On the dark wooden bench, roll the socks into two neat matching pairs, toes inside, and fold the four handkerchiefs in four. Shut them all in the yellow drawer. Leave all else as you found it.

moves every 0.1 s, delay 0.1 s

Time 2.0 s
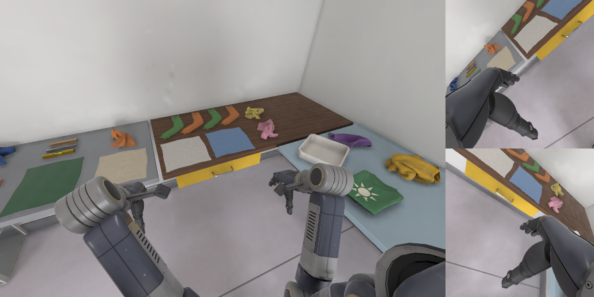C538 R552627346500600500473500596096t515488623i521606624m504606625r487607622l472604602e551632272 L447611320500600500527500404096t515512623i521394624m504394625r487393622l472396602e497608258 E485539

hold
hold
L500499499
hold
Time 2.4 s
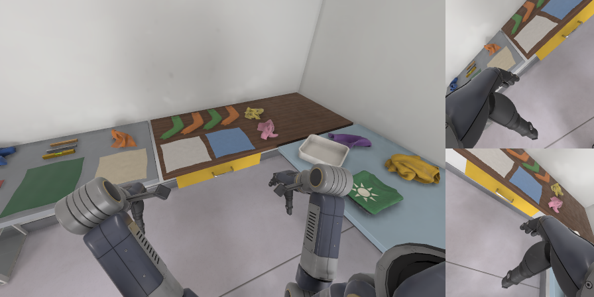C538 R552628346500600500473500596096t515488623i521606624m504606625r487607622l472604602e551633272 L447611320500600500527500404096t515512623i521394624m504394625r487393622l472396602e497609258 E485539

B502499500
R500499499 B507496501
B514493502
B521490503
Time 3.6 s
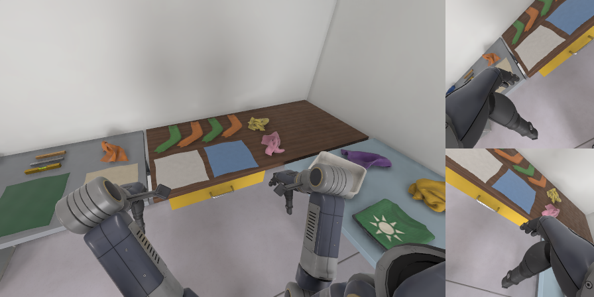C539 R553634352500600500473500596096t515488623i521606624m504606625r487607622l472604602e552640278 L448618326500600500527500404096t515512623i521394624m504394625r487393622l472396602e498615264 E485539

B559471508
B560470508
B561469508
B561469508
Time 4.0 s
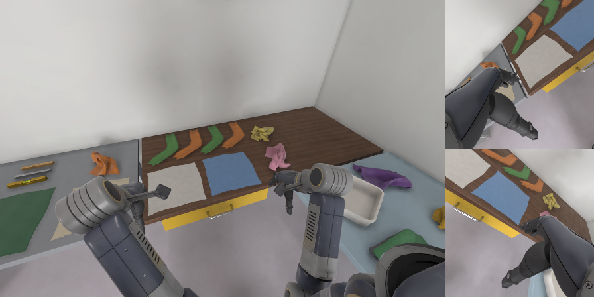C539 R551634354500600500473500596096t515488623i521606624m504606625r487607622l472604602e550639280 L446618328500600500527500404096t515512623i521394624m504394625r487393622l472396602e496615266 E485539

B560470508
B559471508
B557472508
B553474507
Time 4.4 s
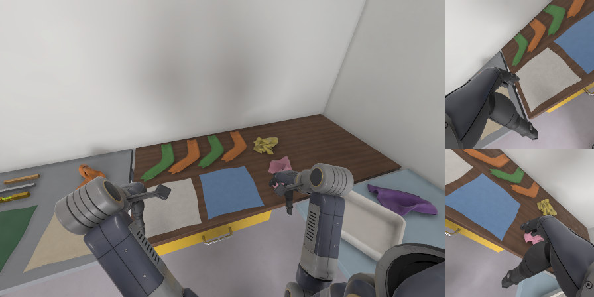C540 R549632352500600500472500596096t515488623i521606624m504606625r487607622l472604602e548637279 L444616326500600500528500404096t515512623i521394624m504394625r487393622l472396602e494613264 E485539

B549476506
B545477506
B541479506
B536482505
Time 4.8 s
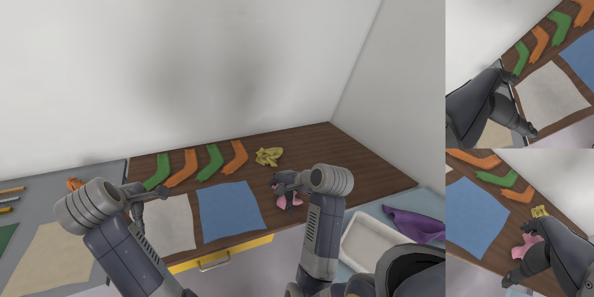C539 R549631350500600500473500596096t515488623i521606624m504606625r487607622l472604602e548637276 L444615324500600500527500404096t515512623i521394624m504394625r487393622l472396602e494612261 E485539

B530485504
B524488503
B517492502
B511495501
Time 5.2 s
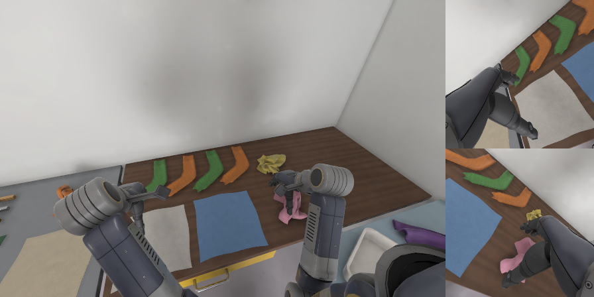C539 R546633346500600499474500596096t515488623i521606624m504606625r487607622l472604602e545638272 L441617321500600500526500403096t515512623i521394624m504394625r487393622l472396602e490614258 E485539

hold
hold
hold
hold
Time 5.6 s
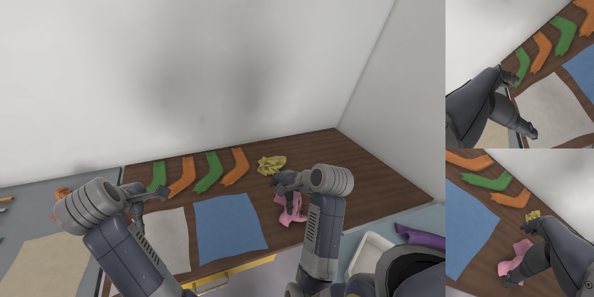C540 R550633344500600500474500596096t515488623i521606624m504606625r487607622l472604602e548638271 L445616319500600500526500403096t515512623i521394624m504394625r487393622l472396602e494614257 E485539

hold
E501501
E513516
E535541
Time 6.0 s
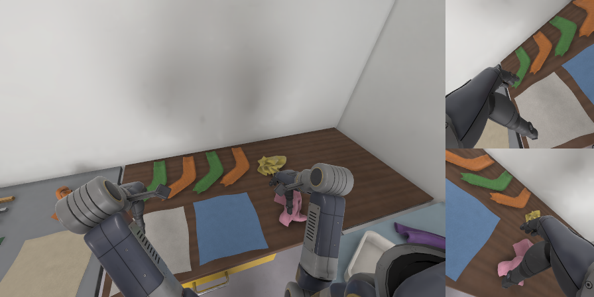C540 R550633345500600500474500596096t515488623i521606624m504606625r487607622l472604602e548638272 L445617320500600500526500403096t515512623i521394624m504394625r487393622l472396602e494614257 E485540

E554564
E558569
E543552
hold
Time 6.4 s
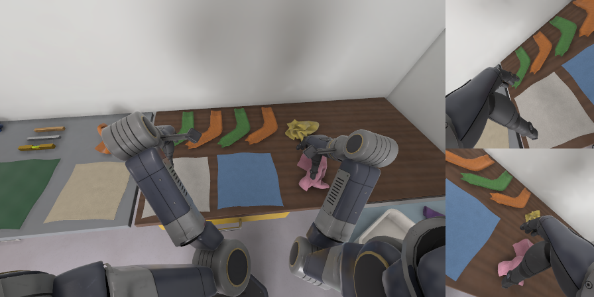C552 R566626335500600500493500600096t515488623i521606624m504606625r487607622l472604602e551631263 L458609331500600500507500400096t515512623i521394624m504394625r487393622l472396602e495607260 E498555

hold
hold
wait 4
L499499499
L501497502501500500500
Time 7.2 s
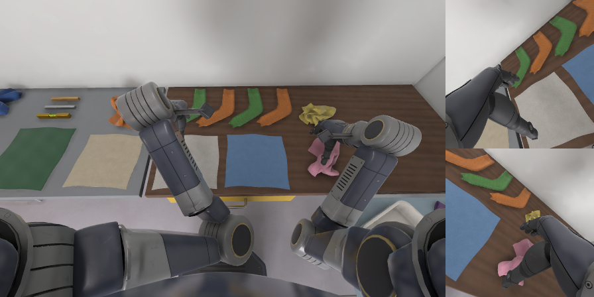C558 R583625332500600500501500600096t515488623i521606624m504606625r487607622l472604602e561630262 L475609337500600500499500400096t515512623i521394624m504394625r487393622l472396602e505606263 E500557

L503494506503501500500e498501504
L505490509505502500500e495503506
L507487513506502500500e494503508
L510484516507502500500e493503510
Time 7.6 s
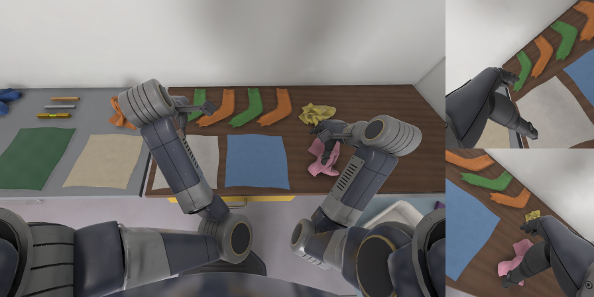C558 R583625332500600500501500600096t515488623i521606624m504606625r487607622l472604602e561630262 L477605340500600505497505400096t515512623i521394624m504394625r487393622l472396602e504607265 E500557

L512481518508503500500e492503512
L515479519509504500500e490504513
L518478520509505501500e488505514
L521478520510506501500e487505515
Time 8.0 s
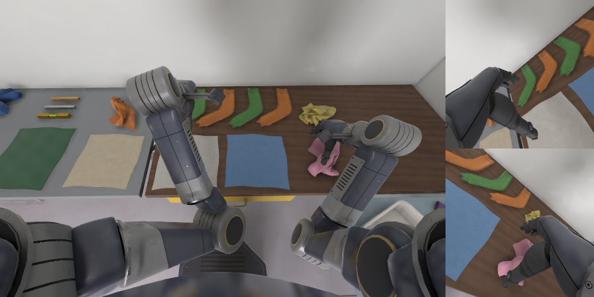C558 R583625332500600500501500600096t515488623i521606624m504606625r487607622l472604602e561630262 L483597349500599517492517402096t515512623i521394624m504394625r487393622l472396602e499608271 E500557

L524478519510506501500e485505515
L527479518509507501500e483505516
L529483516509507502500e482505516
L531487515508508502500e480506516
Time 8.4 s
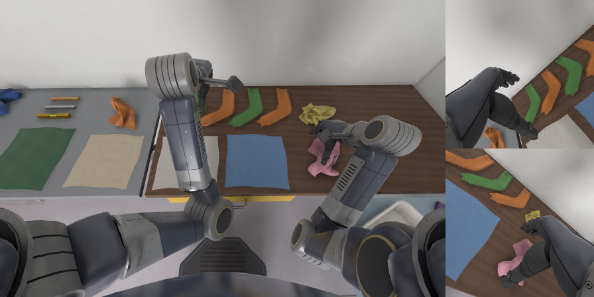C558 R583625332500600500501500600096t515488623i521606624m504606625r487607622l472604602e561630261 L495588358500595531482530406096t515512623i521394624m504394625r487393622l472396602e493611278 E500557

L533490514507508501500e478505518
L533495514506508500500e476504518
L532502513504508500500e475503518
L531509511502508500500e473502517
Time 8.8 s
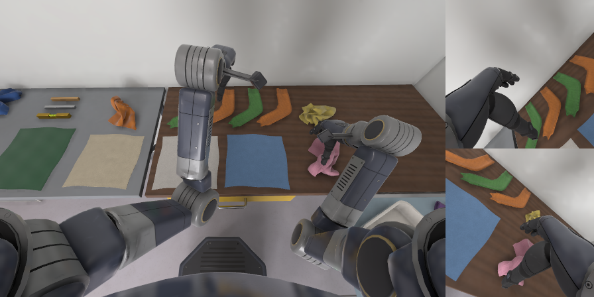C558 R583625332500600500501500600096t515488623i521606624m504606625r487607622l472604602e561630262 L510584365501592539470538412096t515512623i521394624m504394625r487393622l472396602e483612286 E500557

L529516510500508500500e472502516
L525524508498507500500e472502514
L520532506496505500500e471502512
L515538505494504500500e471502510
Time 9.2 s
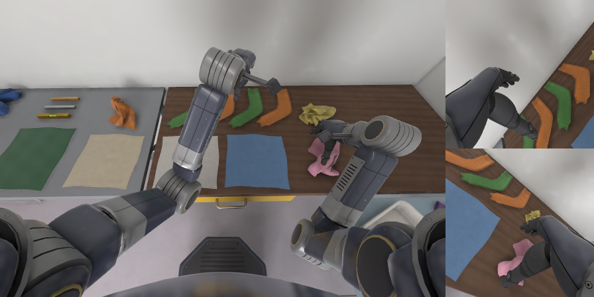C558 R583625332500600500501500600096t515488623i521606624m504606625r487607622l472604602e561630261 L522593370504593537460536415096t515512623i521394624m504394625r487393622l472396602e471613292 E500557

L509543504493503501500e472501508
L504546502492502501500e473501507
L499548500491500501500e474500505
L494548498490499500500e476500504
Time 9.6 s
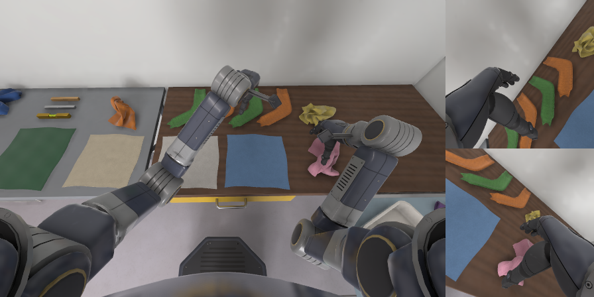C558 R583625332500600500501500600096t515488623i521606624m504606625r487607622l472604602e561630261 L526613371504596526457525413096t515512623i521394624m504394625r487393622l472396602e459613295 E500557

L491546497490498500500e477500502
L488544497491497501500e480499502
L487541496492497501500e482499501
L486536496492497500500e484499500
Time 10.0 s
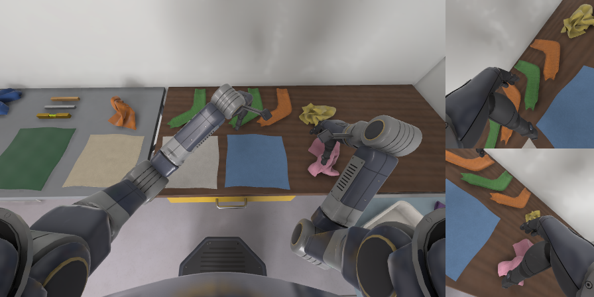C558 R583625332500600500501500600096t515488623i521606624m504606625r487607622l472604602e561630261 L522634370501599512460512409096t515512623i521394624m504394625r487393622l472396602e450613296 E500557

L486530496493497500500e487499500
L488524496494497501500e490499501
L491519496496497501500e493499501
L493512497498498500500e495499500
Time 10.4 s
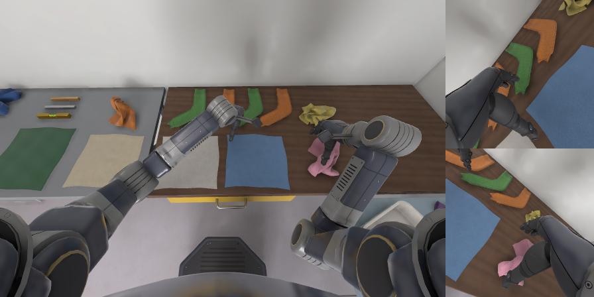C558 R583625332500600500501500600096t515488623i521606624m504606625r487607622l472604602e561630261 L517647368500600502464502407096t515512623i521394624m504394625r487393622l472396602e445613296 E500557

L496507497498499500500e497499500
hold
hold
hold
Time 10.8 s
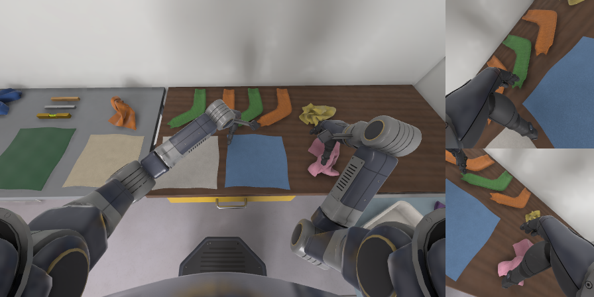C558 R583625332500600500501500600096t515488623i521606624m504606625r487607622l472604602e561630261 L516650367500600500466500406096t515512623i521394624m504394625r487393622l472396602e444613296 E500557

hold
hold
L499498499
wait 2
R499500499t500501500i500499500m500499500r500499500 L499499499t500499500i500501500m500501500r500501500
R498502501t500509501i500491501m500491500r500491500l500493504 Lt500491501i500509501m500509500r500509500l500507504
